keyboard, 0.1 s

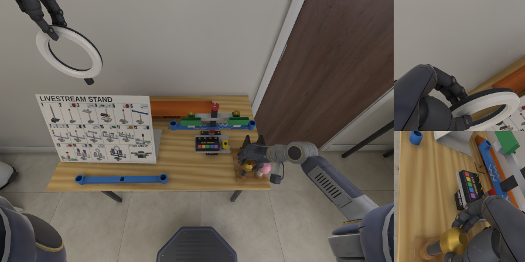R 210 673 297, 1 100 0, -83 1 56, 34, tips 15 20 124, 24 69 126, 6 69 126, -10 43 56, -22 42 51. L -363 225 471, 0 100 0, 1 0 -100, 16, tips 15 -30 125, 24 -60 125, 6 -61 125, -10 -43 56, -22 -42 51. Base. Head 0 55. Camera 803, 0 82 57, 100 0 0

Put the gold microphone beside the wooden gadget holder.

R> f1 x15 L> x15
